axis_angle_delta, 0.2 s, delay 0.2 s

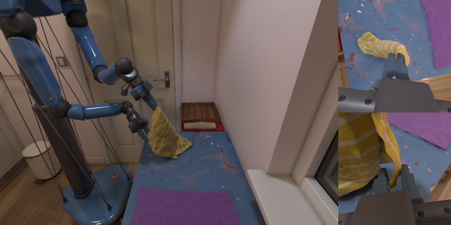R 517 -195 946, 61 -61 -50, -71 -71 0, 24. L 567 -208 1136, 54 -12 -83, -36 -93 -10, 2. Base. Camera 692 -922 1504, -7 87 -48, 100 6 -5

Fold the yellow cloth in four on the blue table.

right position: 0.0 0.0 0.0; rotation: -0.19 -0.66 0.73 0.1; gripper: 1.5
left position: 0.0 0.0 0.0; gripper: 0.3
base: 0.0 0.0 0.0
